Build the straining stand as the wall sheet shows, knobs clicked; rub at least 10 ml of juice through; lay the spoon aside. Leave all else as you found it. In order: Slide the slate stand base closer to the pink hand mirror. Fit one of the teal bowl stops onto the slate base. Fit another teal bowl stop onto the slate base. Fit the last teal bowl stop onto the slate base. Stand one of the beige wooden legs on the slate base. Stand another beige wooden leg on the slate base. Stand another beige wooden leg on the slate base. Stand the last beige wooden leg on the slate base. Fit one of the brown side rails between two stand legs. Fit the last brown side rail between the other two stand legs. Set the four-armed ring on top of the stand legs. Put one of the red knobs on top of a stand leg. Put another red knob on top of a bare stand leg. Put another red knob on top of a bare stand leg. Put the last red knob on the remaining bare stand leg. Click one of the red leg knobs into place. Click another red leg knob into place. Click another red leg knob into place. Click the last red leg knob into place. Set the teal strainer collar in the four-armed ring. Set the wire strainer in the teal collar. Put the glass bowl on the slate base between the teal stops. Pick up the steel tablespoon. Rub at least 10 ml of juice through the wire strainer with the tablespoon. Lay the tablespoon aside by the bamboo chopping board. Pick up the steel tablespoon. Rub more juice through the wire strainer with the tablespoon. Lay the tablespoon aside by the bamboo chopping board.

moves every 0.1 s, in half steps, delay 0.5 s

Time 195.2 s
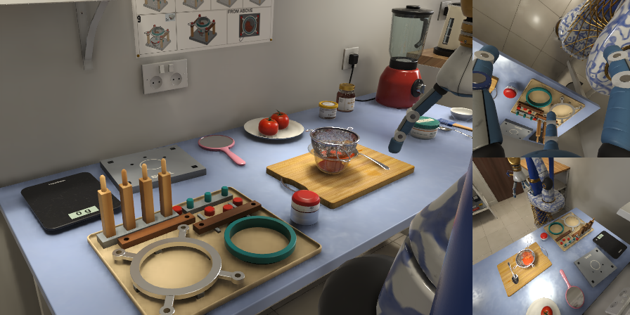C525 R581559387500600499424499436142t500418647i571541647m429541647e570498307

hold
R500496500
R500486500e500486500
R500472500e500470500
R500462500e500460500
R500452500e500458500
R500448500e498458500
R498454500e500460500
R498460500e500460500
R500462500e500460500
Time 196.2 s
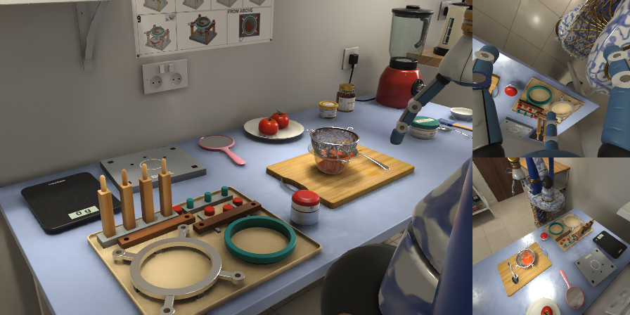C525 R581554387500600499424499436142t500418647i571541647m429541647e570495307

R500460500e500460500
R500460500e500460500
R500460500e500460500
R500462500e500460500
R500460502e500460500
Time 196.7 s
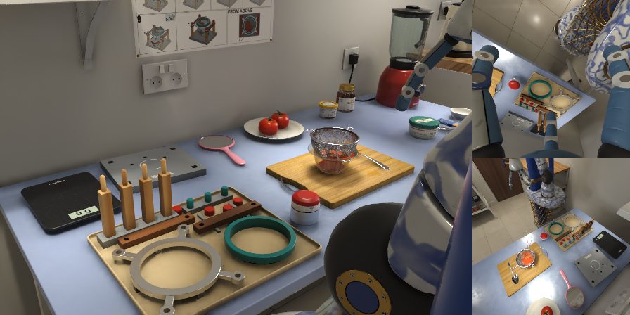C525 R581541387500600499424499436142t500418647i571541647m429541647e570483307

R500460502e500460500
R500464500e500460500
R500472500e502460500
R500484500e502474500
R500496500
